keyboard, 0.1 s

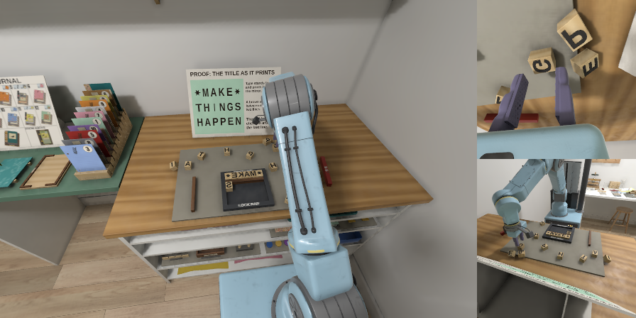R 162 559 658, 0 100 0, -12 0 99, 36. Camera 620, 0 72 69, 100 0 0

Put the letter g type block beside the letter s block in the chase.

-
